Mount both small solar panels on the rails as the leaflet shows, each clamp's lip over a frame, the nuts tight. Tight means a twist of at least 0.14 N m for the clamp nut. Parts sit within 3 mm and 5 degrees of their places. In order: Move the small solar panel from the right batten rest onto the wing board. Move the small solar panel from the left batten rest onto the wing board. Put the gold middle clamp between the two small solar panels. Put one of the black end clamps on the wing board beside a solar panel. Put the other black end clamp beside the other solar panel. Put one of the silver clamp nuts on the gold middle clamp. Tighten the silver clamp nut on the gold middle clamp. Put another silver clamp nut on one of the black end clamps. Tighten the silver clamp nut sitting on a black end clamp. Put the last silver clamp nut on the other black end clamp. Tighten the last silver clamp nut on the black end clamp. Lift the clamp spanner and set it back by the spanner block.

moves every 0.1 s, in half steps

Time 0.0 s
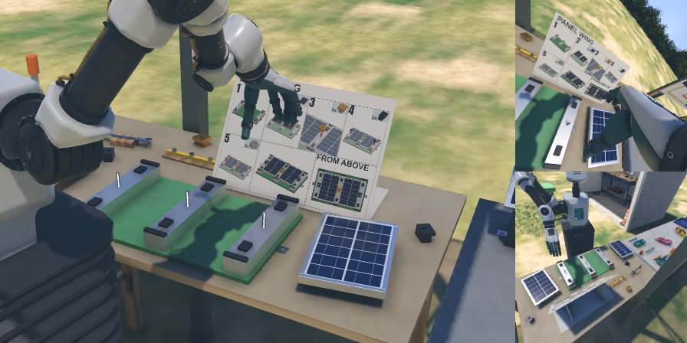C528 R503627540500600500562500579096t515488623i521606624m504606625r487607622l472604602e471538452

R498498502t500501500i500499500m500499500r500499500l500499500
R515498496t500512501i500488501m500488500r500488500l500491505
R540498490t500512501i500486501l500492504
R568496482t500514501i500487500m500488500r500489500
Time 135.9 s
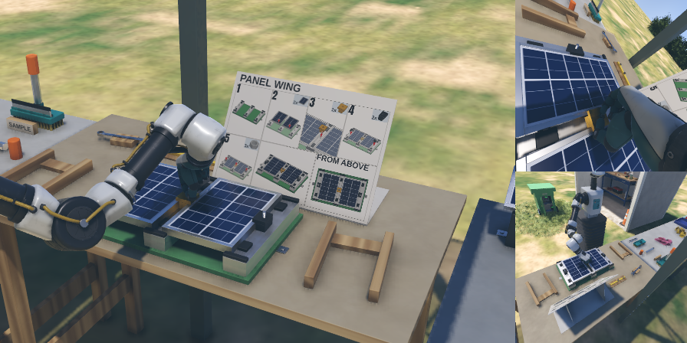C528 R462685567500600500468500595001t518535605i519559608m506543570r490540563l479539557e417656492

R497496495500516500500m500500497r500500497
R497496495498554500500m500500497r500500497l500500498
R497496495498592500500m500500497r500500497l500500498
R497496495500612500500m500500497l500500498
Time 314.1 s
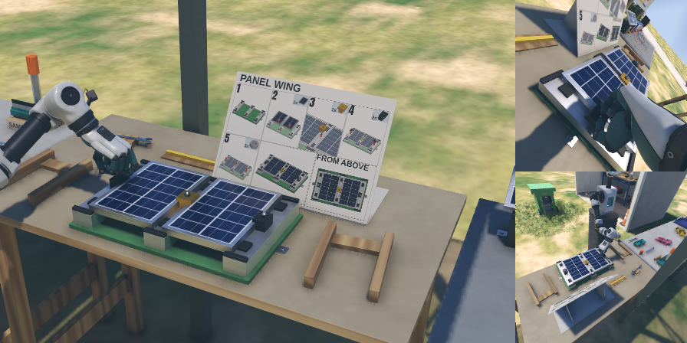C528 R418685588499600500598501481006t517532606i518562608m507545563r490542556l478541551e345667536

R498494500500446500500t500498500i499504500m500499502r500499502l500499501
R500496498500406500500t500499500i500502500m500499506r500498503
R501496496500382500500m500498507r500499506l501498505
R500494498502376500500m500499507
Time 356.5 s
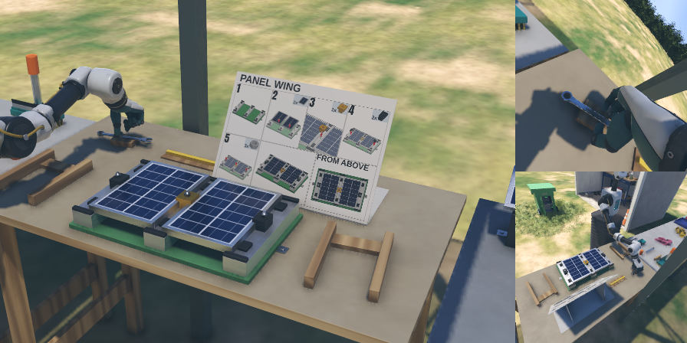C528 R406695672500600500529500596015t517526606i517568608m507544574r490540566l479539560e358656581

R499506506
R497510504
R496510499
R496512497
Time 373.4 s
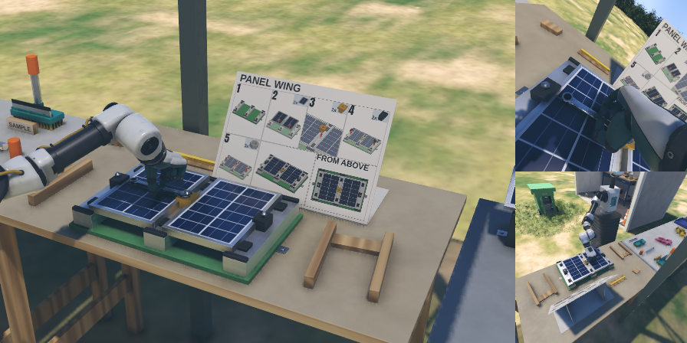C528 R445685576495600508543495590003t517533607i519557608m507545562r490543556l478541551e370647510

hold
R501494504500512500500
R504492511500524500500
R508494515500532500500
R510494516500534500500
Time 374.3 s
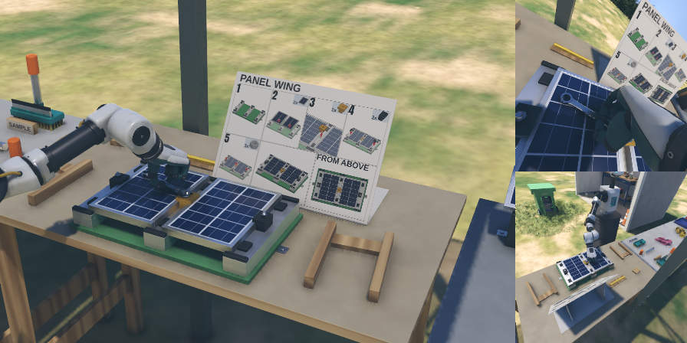C528 R449685580497600509569496572003t517533607i519556608m507545562r490543556l478541551e367651515

hold
Rt501511494i501492495
hold
hold
R496496497500492500500
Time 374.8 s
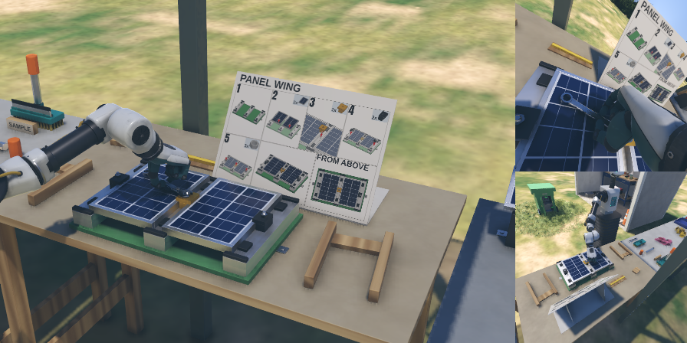C528 R449685580497600509570496572003t517533607i519556608m507545562r490543556l478541551e367651515

R491494493500482500500
R485494494500480500500
R480490497500486500500
R480478501
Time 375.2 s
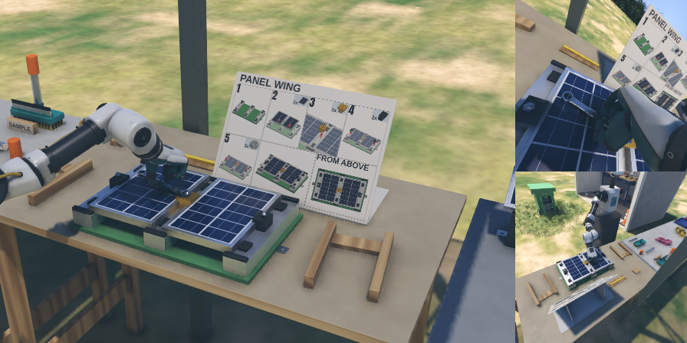C528 R447685580496600508562496579003t517533607i519557608m507545562r490543556l478541551e368650513

R481460503500496500500
R484436501
R486418502500498502500
R484418497499496504500
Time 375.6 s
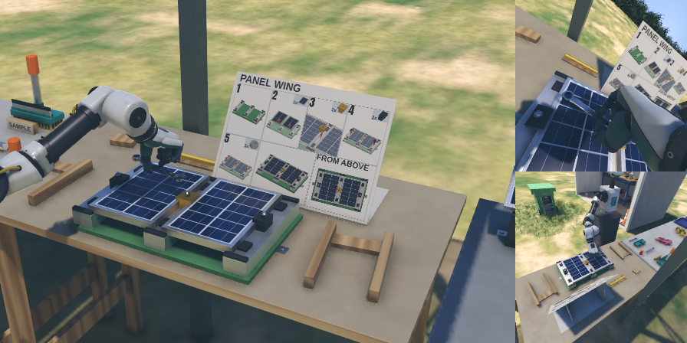C528 R444672580496600508560496580003t517533607i518557608m507545562r490543556l478541551e370648511

R480430497499492506500
R485460496499494506500
hold
R496496497
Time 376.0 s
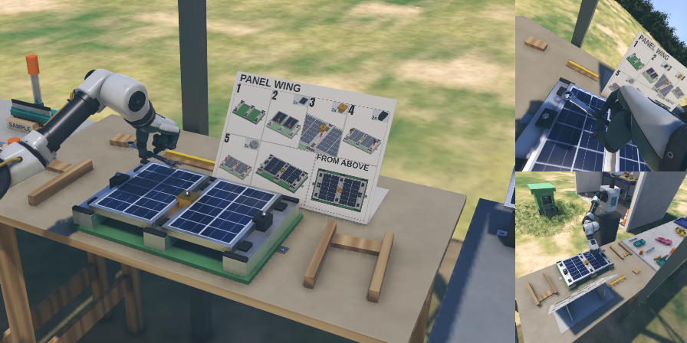C528 R442666580493599507558498582003t517533607i518557608m507545562r490543556l478541551e371645511

hold
hold
B500498500
B500492500
B500484501
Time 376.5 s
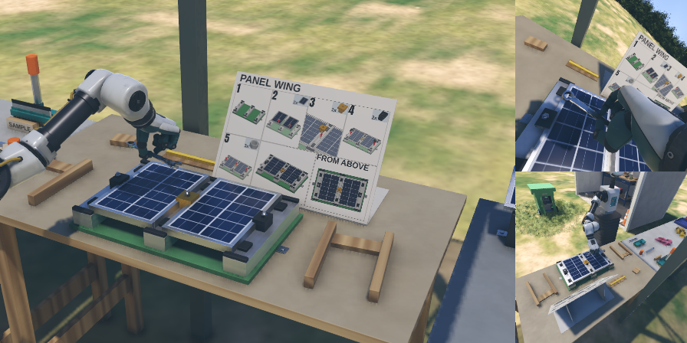C528 R442666579493599507558498582003t517533607i518557608m507545562r490543556l478541551e372645511

B499475501
R503498496 B499467502
B499460502
B499455502
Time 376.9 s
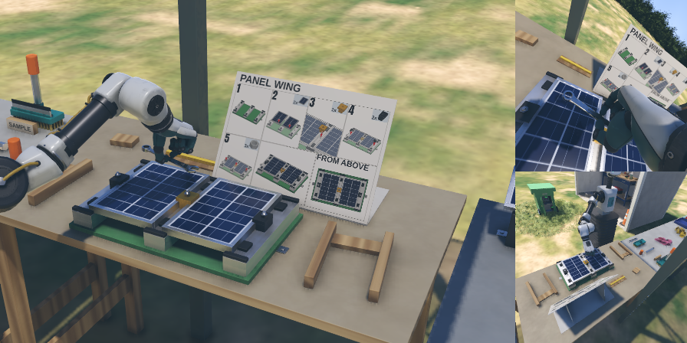C528 R452666575492599507558498582003t517533607i518557608m507545562r490543556l478541551e384645505

B498453502
B498452502
B499451502
B499454502
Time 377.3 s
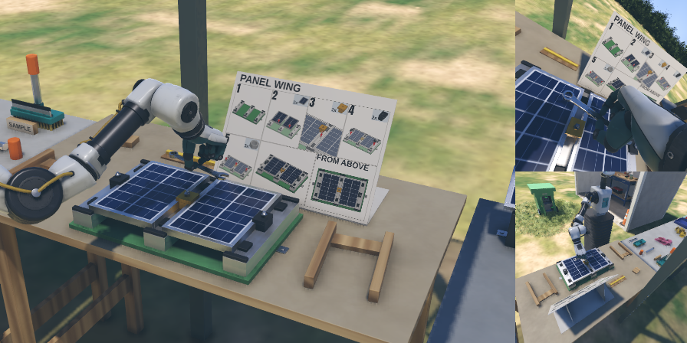C528 R471666566492599507557498582003t518533607i518557608m507545562r490543556l478541551e401645497

B499457502
B499462501
B499469501
B499478501
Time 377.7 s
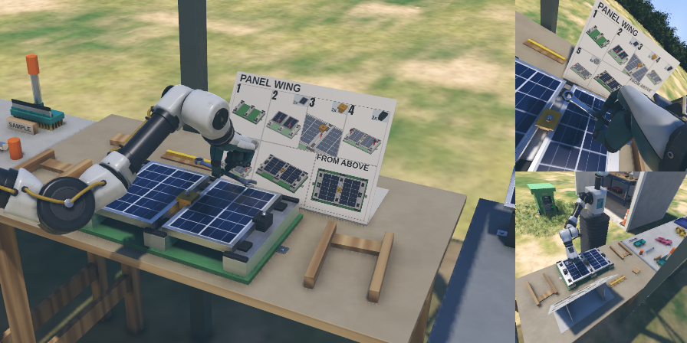C528 R485666559492599507557498582003t518533607i518557608m507545562r490543556l478541551e415645490

B499486501
hold
hold
hold
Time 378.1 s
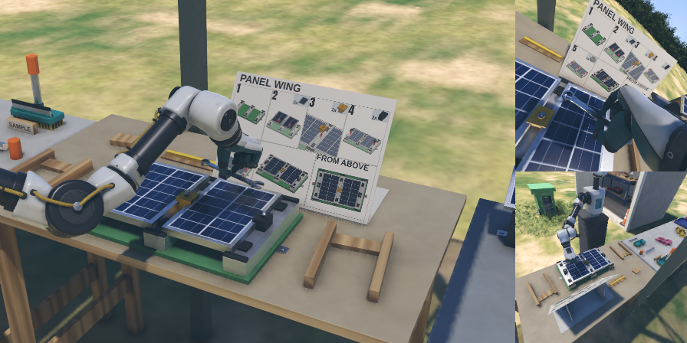C528 R488666558492599507557498582003t518533607i518557608m507545562r490543556l478541551e418645488

hold
hold
hold
hold
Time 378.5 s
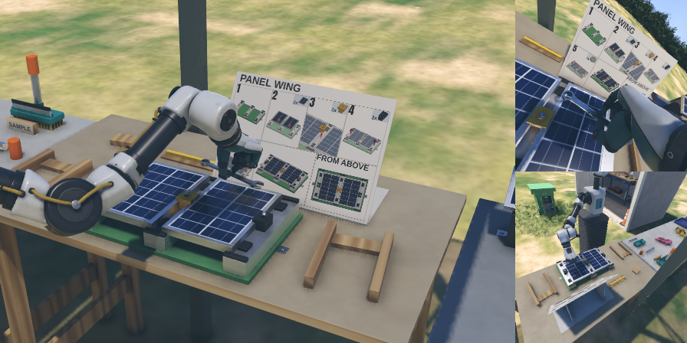C528 R488666558492599507557498582003t518533607i518557608m507545562r490543556l478541551e418645488

hold
R492516499
R490540498
R488560498i501492496
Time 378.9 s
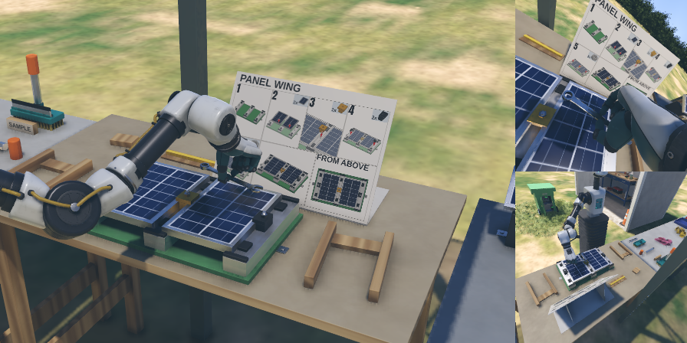C528 R487670558492599507557499582003t518533607i518557608m507545562r490543556l478541551e417647487

R490562498502500498500
R492558499
R494544499
R496522499
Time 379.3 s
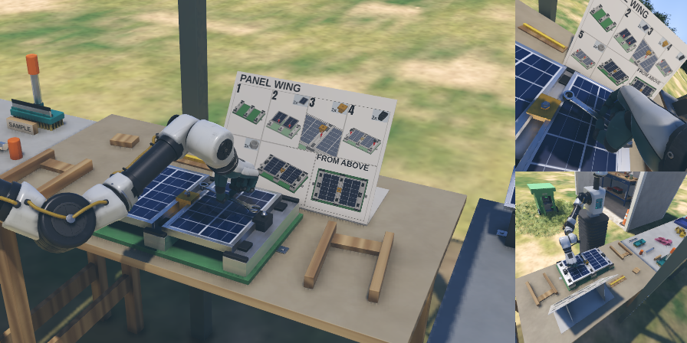C528 R486682558493599508556497582002t518534607i518557608m507545562r490543556l478541551e415651485

R496506499
hold
hold
hold
R496496499503498496500
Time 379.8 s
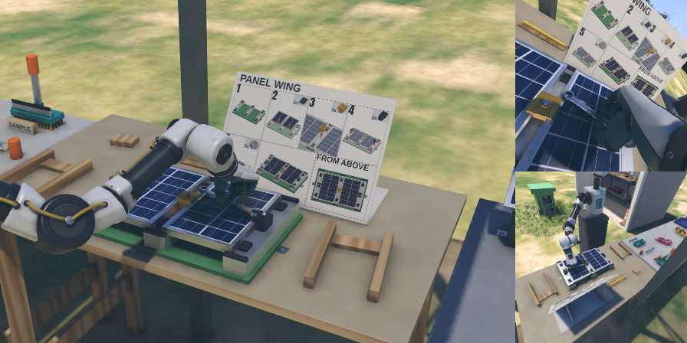C528 R486683558493599508556497582002t518534607i518557608m507545562r490543556l478541551e414652485

R496496499507494493500
R496498499512490490500
R496498499516488486500
R498500498514492490500
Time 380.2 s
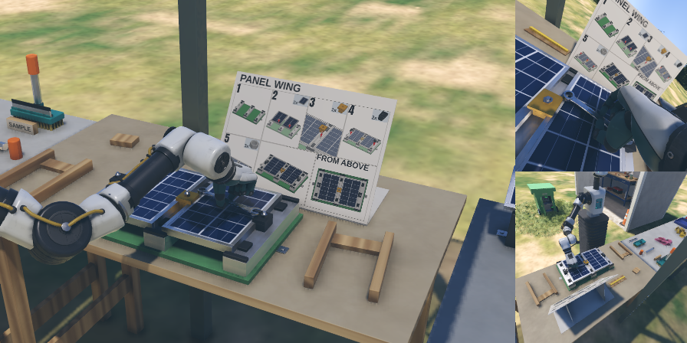C528 R486684558500599516550486585002t518534607i518557608m507545562r490543556l478541551e414653479

R503502496507496495500
R505502497
R505500497
R507498495
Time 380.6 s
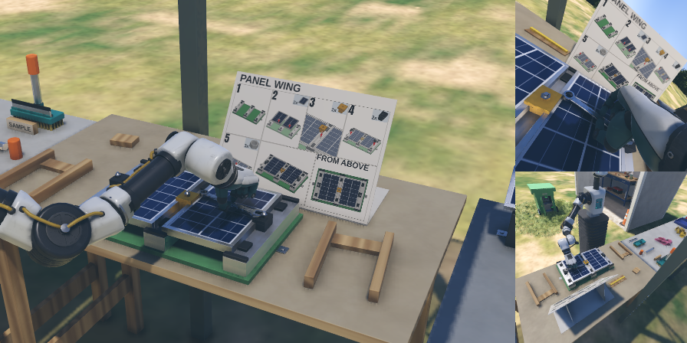C528 R487685558500598518549485586002t518534607i518557608m507545562r490543556l478541551e414652478

R509496495
R509496495
R507496495
R507494495
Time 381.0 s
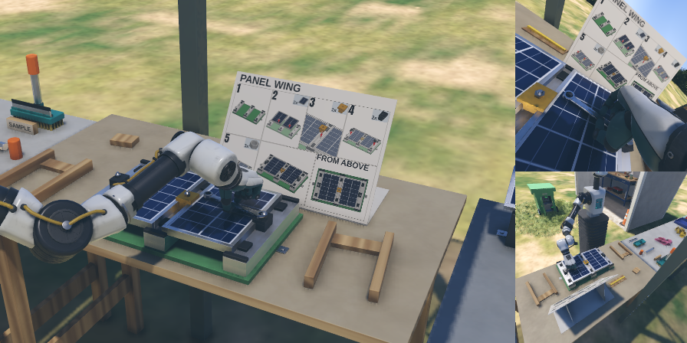C528 R490685557500598518549485586002t518534607i518557608m507545562r490543556l478541551e415652479

R505494495
hold
R498496498
hold
hold
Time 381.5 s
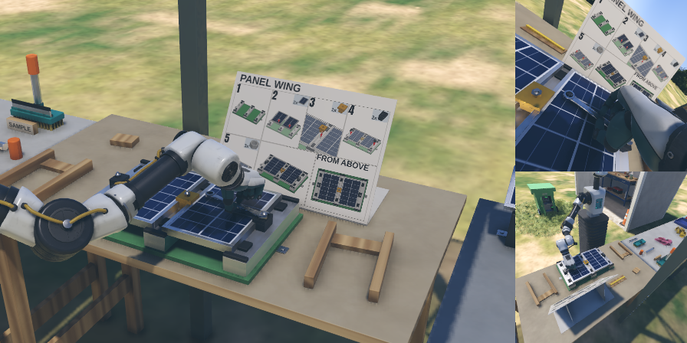C528 R490685557500598518549485586002t518534607i518557608m507545562r490543556l478541551e415651479

hold
R501494504500512500500
R505494509500522500500
R508494513500530500500
R508496513500528500500
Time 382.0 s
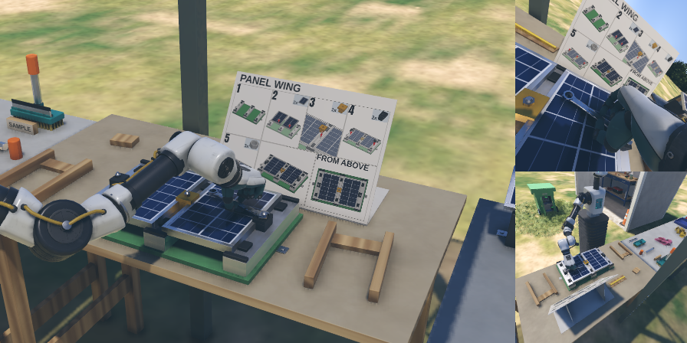C528 R492685558502598517559485579003t518533607i518557608m507545562r490543556l478541551e414653482

R507496509500518498500
hold
hold
hold
hold
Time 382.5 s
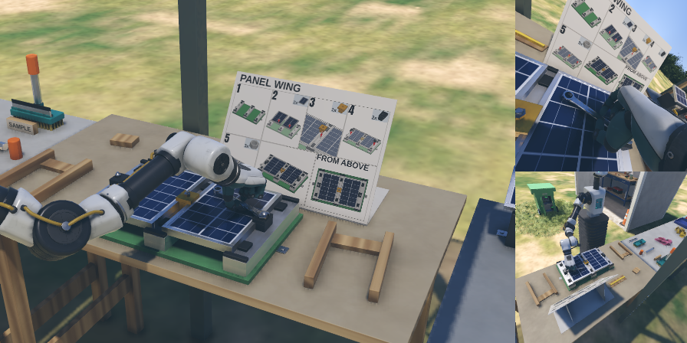C528 R493685559504598517565485574002t518533607i518557608m507545562r490543556l478541551e413654484

R496496497500492500500
R491494494500484500500
R485492496500484500500
R480488501500488500500
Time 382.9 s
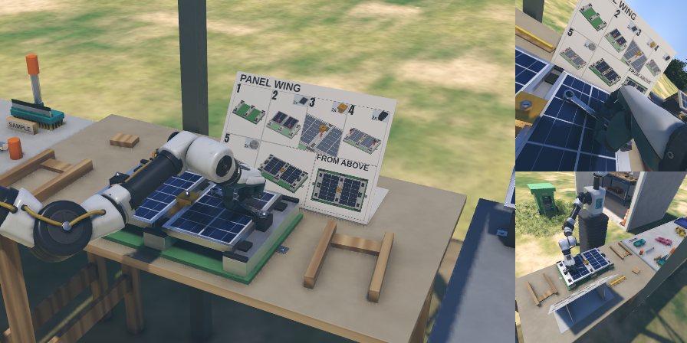C528 R491684559502598517559485579002t518534607i518557608m507545562r490543556l478541551e414653482

R479474503
R483454505
R490430515500504500500
R496418526500508502500
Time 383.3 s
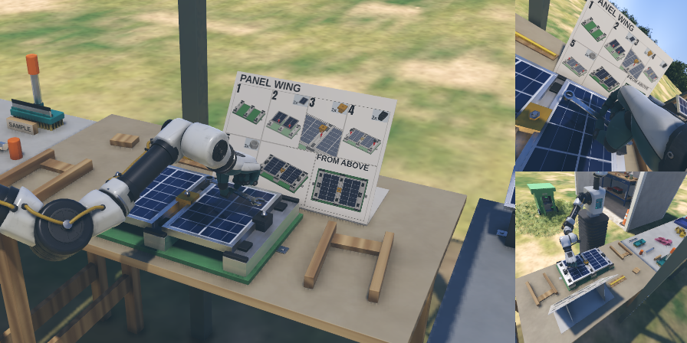C528 R489675561503598517559485579002t518534607i518557609m507545562r490543556l478541551e415652481

R502428539500514502500
R501452543500516502500
R499476532
R498486514i502491494
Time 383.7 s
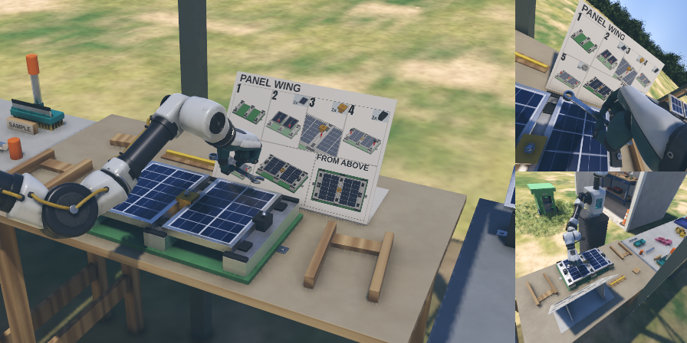C528 R489668568502599517565486574002t518534607i518557609m507545562r490543556l478541551e414650493

R498494500
hold
hold
hold
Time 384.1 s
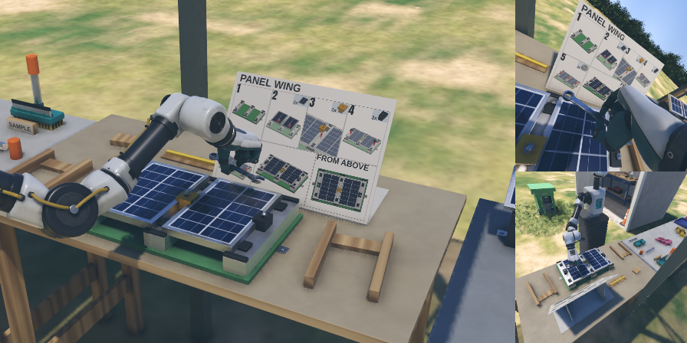C528 R490667568503599517565486574002t518534607i518557608m507545562r490543556l478541551e414650493

B500500501
B502503508
B506508521
B511515536
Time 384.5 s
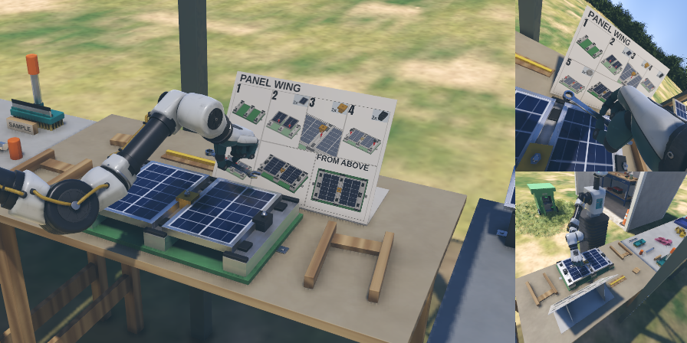C528 R486667576502598518562485577002t518534607i518557608m507545562r490543556l478541551e413650497

B515520551
B518525562
B520529572
B522531576
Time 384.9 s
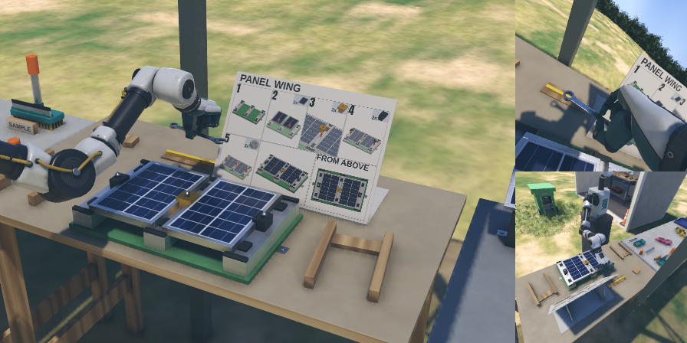C528 R460668620499599517547486587002t518534607i518557608m507545562r490543556l478541551e404650526

B522530576
B521529574
B519527569
B516524559
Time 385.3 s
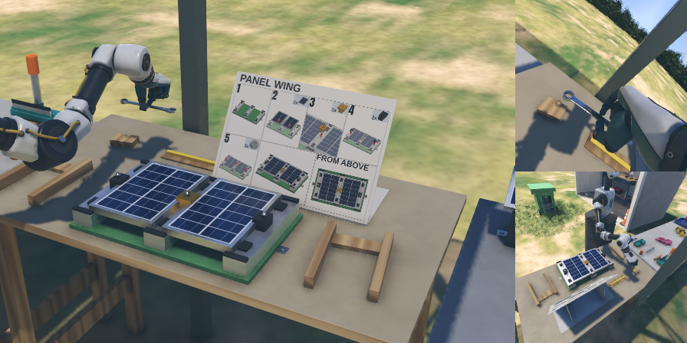C528 R423667661495599516529486595002t518534607i518557608m507545562r490543556l478541551e388650559

B513518546
B509512531
B504506515
hold
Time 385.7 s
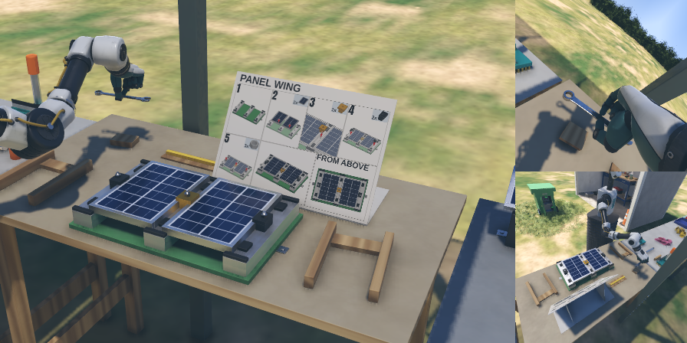C528 R407667675494599516522486597002t518534607i518557608m507545562r490543556l478541551e378650572

hold
hold
hold
hold
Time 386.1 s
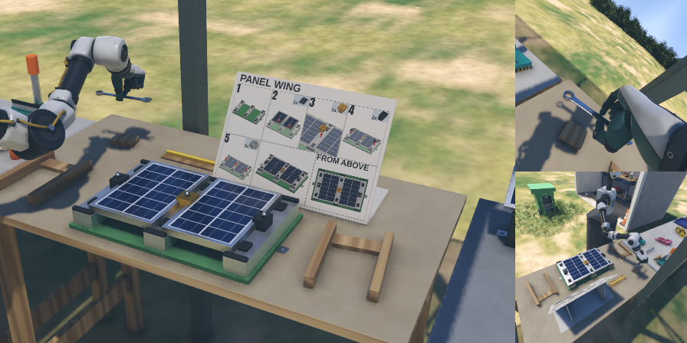C528 R408667674494599516522486597002t518534607i518557608m507545562r490543556l478541551e377650573

hold
hold
hold
R494522497502498500500
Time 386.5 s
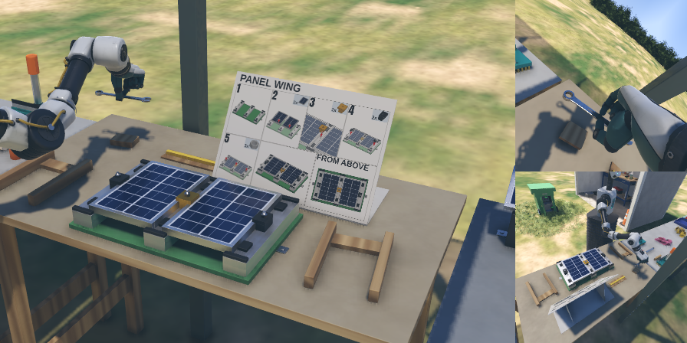C528 R408667674494598516522485597002t518534607i518557608m507545562r490543556l478541551e377650573

R492550501502496498500
R488578500504494499500
R490584500
R490582498504496499500
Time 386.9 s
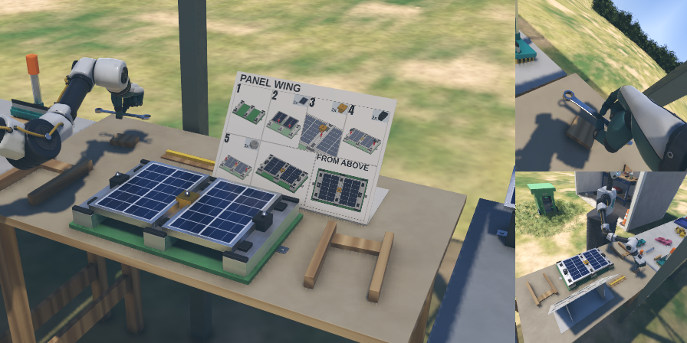C528 R406683675494598518519483597002t518534607i518557608m507545562r490543556l478541551e375655570

R494572499
R496562497
R496548497
R499528496
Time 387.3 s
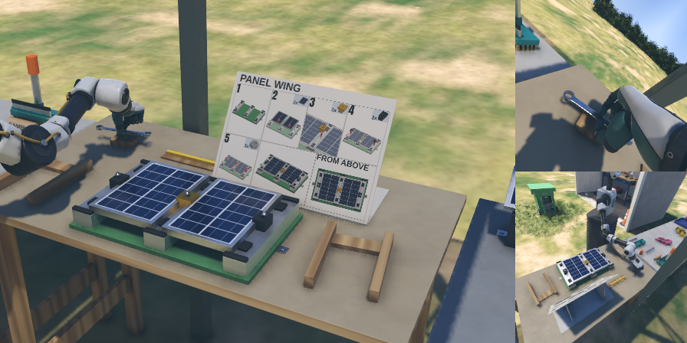C528 R406694675494598519517482597002t518534607i518557608m507545562r490543556l478541551e373658569

hold
hold
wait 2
R498498498
R499502496
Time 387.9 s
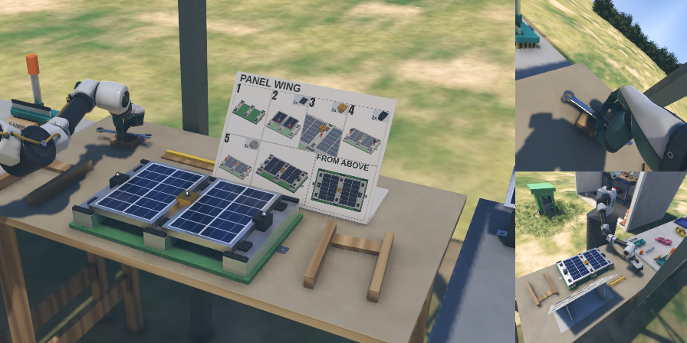C528 R406696675495598519518482597002t518534607i518557608m507545562r490543556l478541551e372658569

R499504494
R499506492
R499506492
R499506496
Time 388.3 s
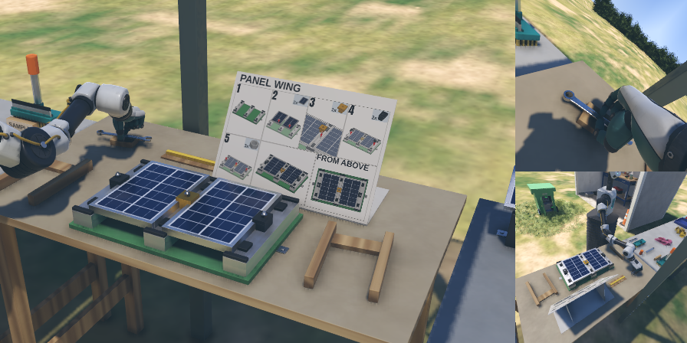C528 R406698674494598519518482597002t518534607i518557608m507545562r490543556l478541551e372659568

R498506498
R498496498
R496494497
hold
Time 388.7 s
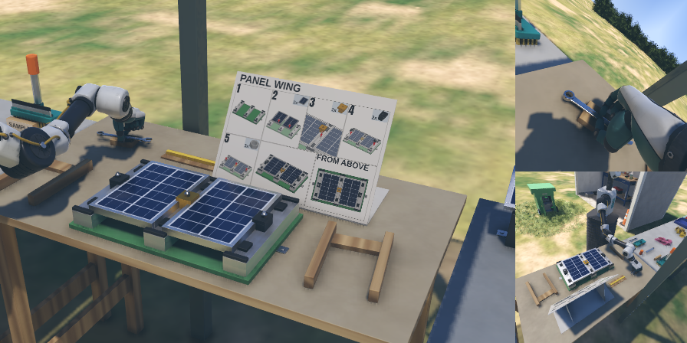C528 R406699674494598519518482597002t518534607i518557608m507545562r490543556l478541551e372659568

hold
hold
hold
R498496498t500508496
Rt500504498i501496497
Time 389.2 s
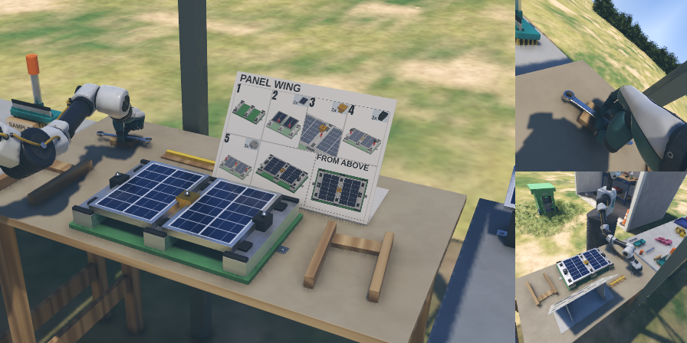C528 R406699674494598519518482597002t518534607i518557608m507545562r490543556l478541551e372659568

Rt500499500i500501500
Rt500497500i500503500
Rt500495500i499505500
Rt500492500i499510500m500499504r500499502l500500501
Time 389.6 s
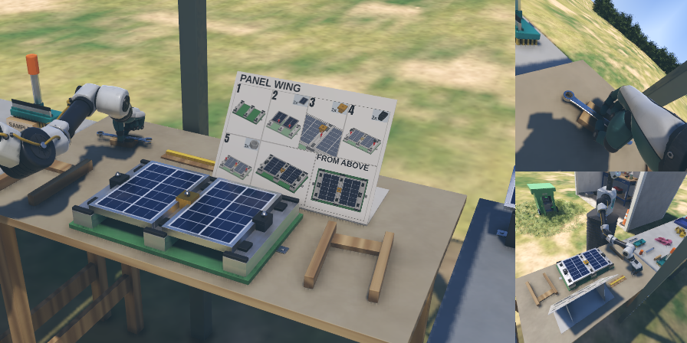C528 R406699674494598519518482597006t518531606i518560608m507545562r490543556l478541551e372659568

Rt499491501m500498507r500497504l501498505
Rt499491502m500498508r500499503l501499504
Rt499493501m499500506r500499506l501498504
R499482496m499501505l501498503
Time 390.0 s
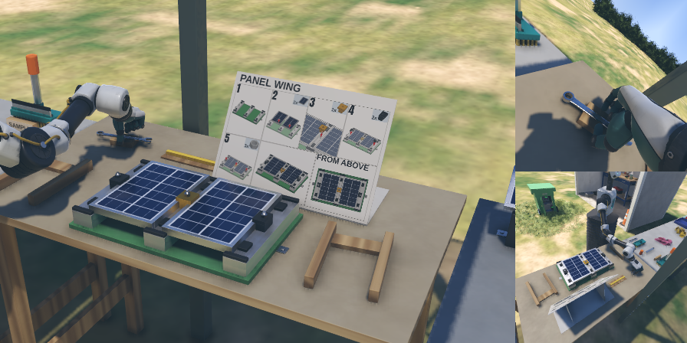C528 R406698674494598519517482597017t517523606i517568608m507543571r490541561l478540555e372659568

R499462496r500499505l501499503
R498440498t500502500m500500502r500500502
R496428497t501505499r500500502l500500501
R496414497t501505499l500500501
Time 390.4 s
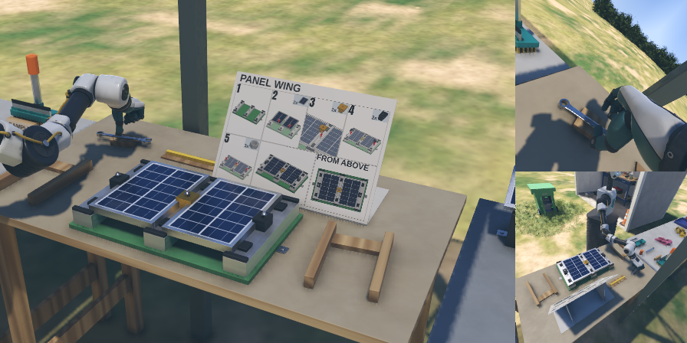C528 R406689674495598519518482597018t517523607i517568608m506543574r490541565l479539558e375657567

R497400495t500501500i499504500
R492394487t498491501i498510499
R486394473
R480398460t499493500
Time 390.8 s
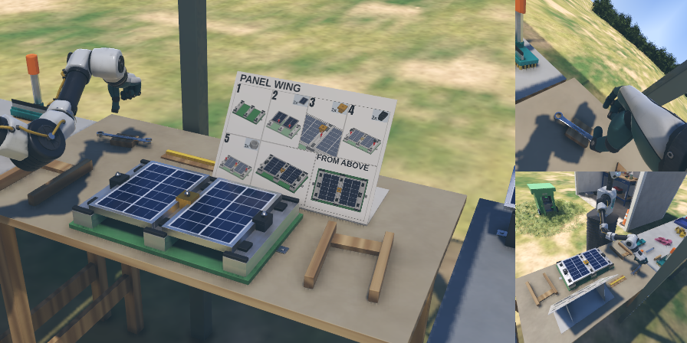C528 R405673672495598519518482597024t516520607i516575608m506543574r490541566l479539559e380653566

R477402452i500502500
R474408449
R473412451
R478426458
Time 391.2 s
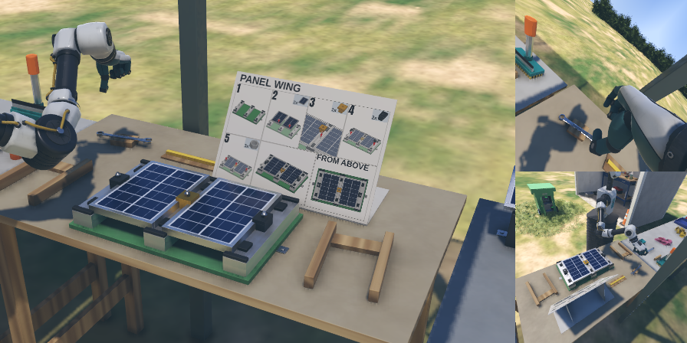C528 R401652663495598519518482597030t516516607i516578608m506543574r490541566l479539559e389647559

R483442467498500502500
R489464480
R493482491
hold
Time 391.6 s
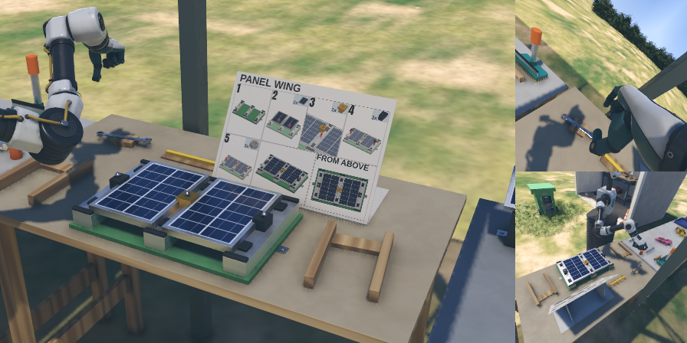C528 R399645658495598519518483597030t516516607i516578608m506543574r490541566l479539559e393643556

hold
hold
hold
hold
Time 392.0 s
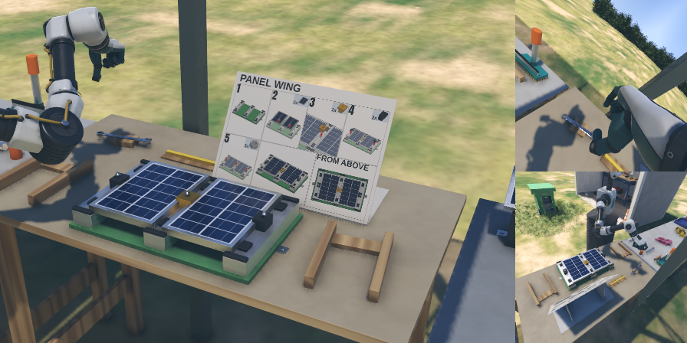C528 R399645658494598518518483597030t516516607i516578608m506543574r490541566l479539559e393643556

hold
hold
hold
hold
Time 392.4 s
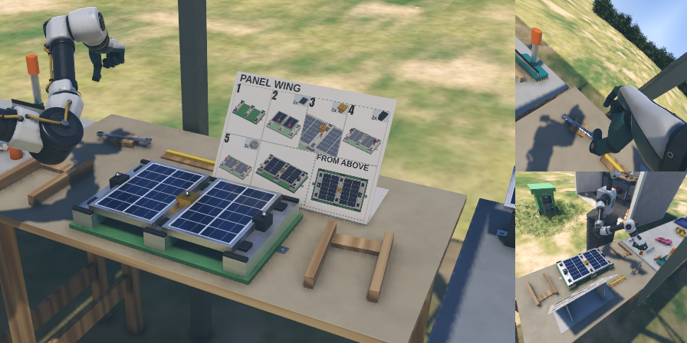C528 R399645658494598518518483597030t516516607i516578608m506543574r490541566l479539559e393643556

done
